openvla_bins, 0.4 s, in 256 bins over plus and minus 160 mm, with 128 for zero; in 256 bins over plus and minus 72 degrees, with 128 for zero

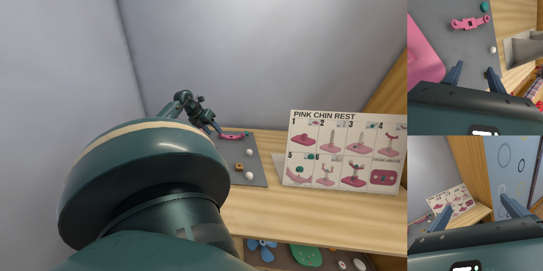R 454 206 -35, 61 -41 68, 79 39 -48, 110. L 49 -18 691, 60 59 53, 69 -5 -73, 54. Base. Head 68 36. Camera 526, 0 -81 -59

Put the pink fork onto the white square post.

128 128 128 128 128 128 255 163 116 169 158 169 171 126 128 128 128 128 128
